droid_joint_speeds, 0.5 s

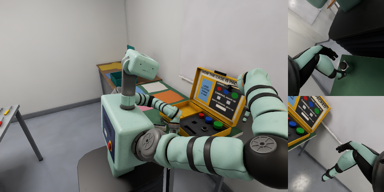R joints 143 92 -109 113 -108 83 -156, 484 -283 1181, 0 0 -100, 100 0 0, 81, tips 13 -10 103, 18 89 104, 3 90 105. L joints 63 33 -63 120 111 -84 -14, 280 -25 868, 1 -1 -100, 61 79 0, 49, tips 13 -8 104, 18 -70 105, 3 -70 105. Torso joints 221. Base. Camera -116 -555 1556, 36 81 -46, 90 -43 -4

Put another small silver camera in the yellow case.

[0.00, 0.00, 0.00, 0.00, 0.00, 0.00, 0.00, 0.00, 0.000, 0.000, 0.000, 0.000, 0.000, 0.000, 0.000, 0.000, 0.000, -0.02, 0.00, -0.01, -0.01, -0.02, 0.01, -0.01, 0.39, 0.000, 0.000, 0.000, 0.000, 0.000, 0.000, 0.000, 0.000, 0.000, 0.000, 0.000, 0.000, 0.000]
